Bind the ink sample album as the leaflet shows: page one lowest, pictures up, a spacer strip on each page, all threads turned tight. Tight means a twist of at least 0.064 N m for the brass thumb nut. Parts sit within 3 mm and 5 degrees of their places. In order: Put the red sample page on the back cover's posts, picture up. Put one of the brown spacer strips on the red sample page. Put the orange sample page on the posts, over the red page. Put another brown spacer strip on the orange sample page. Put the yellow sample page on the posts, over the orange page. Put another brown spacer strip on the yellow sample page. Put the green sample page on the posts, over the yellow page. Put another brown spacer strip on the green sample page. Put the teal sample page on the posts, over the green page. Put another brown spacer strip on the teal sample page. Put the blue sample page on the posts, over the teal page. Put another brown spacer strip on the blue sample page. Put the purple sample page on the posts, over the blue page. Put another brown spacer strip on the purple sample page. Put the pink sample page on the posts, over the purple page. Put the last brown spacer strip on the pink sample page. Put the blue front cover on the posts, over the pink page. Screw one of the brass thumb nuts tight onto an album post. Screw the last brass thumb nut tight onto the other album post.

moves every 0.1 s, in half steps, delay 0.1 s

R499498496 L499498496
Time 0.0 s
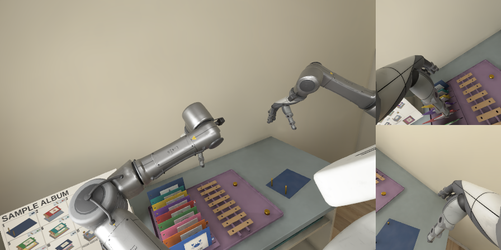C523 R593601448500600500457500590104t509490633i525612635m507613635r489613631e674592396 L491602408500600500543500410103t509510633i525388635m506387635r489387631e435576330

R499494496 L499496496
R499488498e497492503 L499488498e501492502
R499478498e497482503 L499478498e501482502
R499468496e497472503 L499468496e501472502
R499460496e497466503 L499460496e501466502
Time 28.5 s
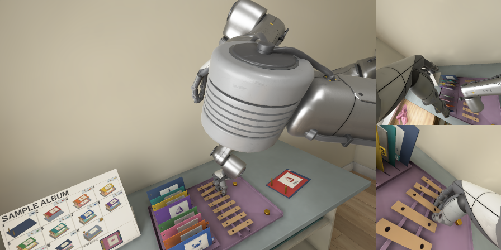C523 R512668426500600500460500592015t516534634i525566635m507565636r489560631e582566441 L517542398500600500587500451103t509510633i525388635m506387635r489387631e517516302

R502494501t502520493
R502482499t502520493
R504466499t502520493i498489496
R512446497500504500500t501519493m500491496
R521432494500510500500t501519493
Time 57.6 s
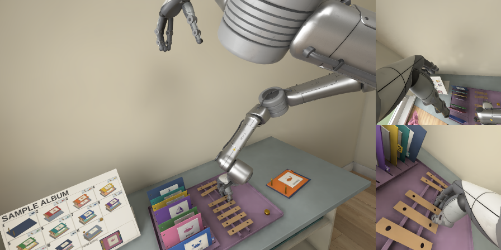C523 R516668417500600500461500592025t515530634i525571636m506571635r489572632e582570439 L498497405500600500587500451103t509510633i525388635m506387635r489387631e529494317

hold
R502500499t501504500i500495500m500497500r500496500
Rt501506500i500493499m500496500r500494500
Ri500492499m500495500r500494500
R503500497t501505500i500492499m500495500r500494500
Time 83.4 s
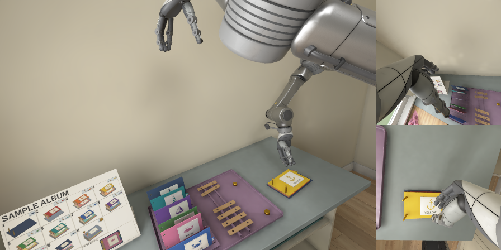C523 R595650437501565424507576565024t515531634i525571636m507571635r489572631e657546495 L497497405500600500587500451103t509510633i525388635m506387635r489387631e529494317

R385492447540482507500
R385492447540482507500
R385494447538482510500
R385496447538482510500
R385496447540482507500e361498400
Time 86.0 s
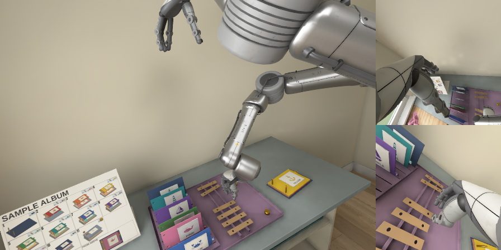C523 R521657407500600500463500593024t515531634i525571636m507571635r489572631e576552433 L497497405500600500587500451103t509510633i525388635m506387635r489387631e529494317

R502520501
R502532501
R501540502
R502538501
R502530501
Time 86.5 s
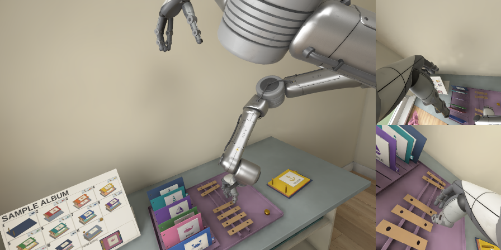C523 R521663407500600500463500593024t515531634i525571636m507571635r489572631e576557431 L497497405500600500587500451103t509510633i525388635m506387635r489387631e529494317

R504520501
R502512499
hold
hold
hold
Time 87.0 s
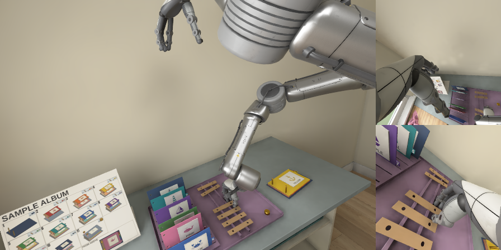C523 R520668408500600500463500593024t515531634i525571636m507571635r489572631e576561430 L498497405500600500587500451103t509510633i525388635m506387635r489387631e529494317

Ri500500499
hold
hold
hold
Ri500501500r500499500
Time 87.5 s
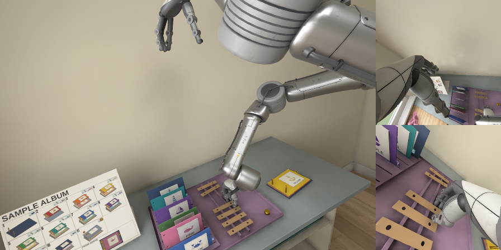C523 R520669408500600500463500593024t515531634i525571635m507571635r489572631e576561430 L497497405500600500587500451103t509510633i525388635m506387635r489387631e529494317

Rt500503500i500498500m500496500r500495500
R502498499t501504500i500497500m500495500r500495500
Rm500495500r500495500
Rt501504500i500497500m500495500r500495500
Rt500499500i500497501m499500500r500495500
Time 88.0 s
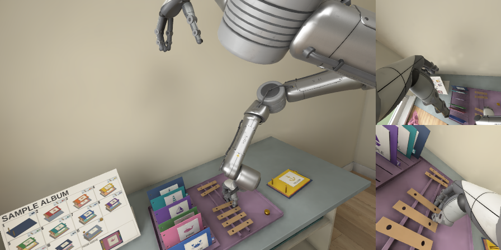C523 R520669407500600500463500593018t516533634i525569635m507567636r489566632e576561430 L497497405500600500587500451103t509510633i525388635m506387635r489387631e529494317

Ri500497501r500494500
Rt500504499i499499500m500498499r500498500
Rt501513497i499496498m500495499
Rt502520495i499492497m500493498
R502498501t502520493i499490496m500493497
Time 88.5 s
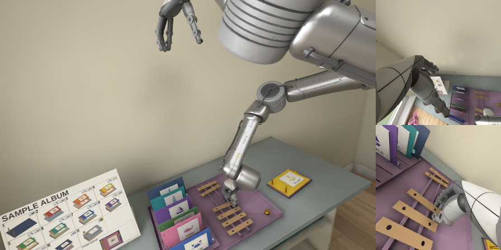C523 R520669407500600500463500593016t516534634i525567635m506566636r489561632e576561430 L497497405500600500587500451103t509510633i525388635m506387635r489387631e529494317

R502494501t502520494m500491497r500499500
R502482501t502519494i499489497
R504466501t501519494
R508446500501504502500t502519494
R519432501501512502500t502519493i498490496
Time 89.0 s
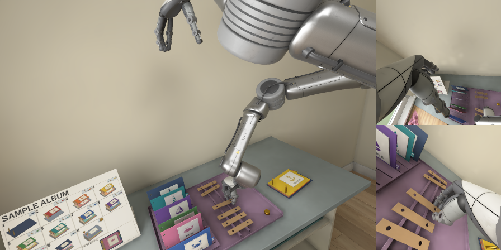C523 R521664408500600500463500593015t516535634i525566636m507566636r489560632e576558431 L497497405500600500587500451103t509510633i525388635m506387635r489387631e529494317

R540440501500524500500t502519493
R563456503499538498500t502519493m499491496
R582474502499550498500t502519494
R590484503499558498500t502519494
R594490502499560498500t501519494
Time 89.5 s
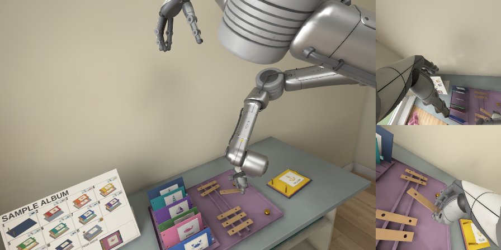C523 R535652408498600500494500600015t516535634i525567635m506566636r489560632e577549436 L498497405500600500587500451103t509510633i525388635m506387635r489387631e529494317

R597492504501560498500t501519494
R599492503501560498500t501519494
R597490504499562498500t501519494
R597490504499562498500t501519493
R597492504499560496500t501519493
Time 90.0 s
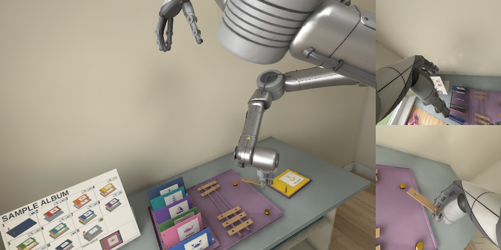C523 R560649409498600501547500588015t516535634i525566635m506566636r489560632e582553445 L497497405500600500587500451103t509510633i525388635m506387635r489387631e529494317

R594492502499558496500t501519494m500491496
R588496502499556498500t501519494i499490497
R571506502499544498500t501519494
R551516502499530498500t501519494
R527520501499516498500t501519494
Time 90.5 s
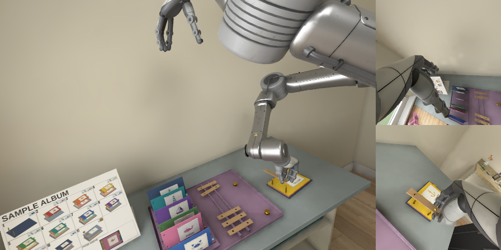C523 R581649411499600501581501558015t516535634i525566635m507566636r489560632e591559458 L498497405500600500587500451103t509510633i525388635m506387635r489387631e529494317

R510518499t501519494
R501510498499502498500t501519494
Rt501519494
Rt501519494i499491497
Rt501519494
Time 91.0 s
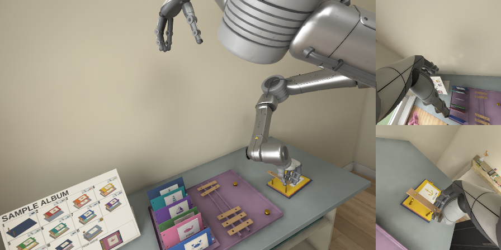C523 R583652411500600500584500554015t516535634i525566635m507566636r489560632e593562459 L498497405500600500587500451103t509510633i525388635m506387635r489387631e529494317

Rt501519494
R502504499499498498500t501519494
R504510501496498495500t501519494
R504516501496498493500t501519494
R502520501497498490500t501519494
R502522501t501519494m499490496
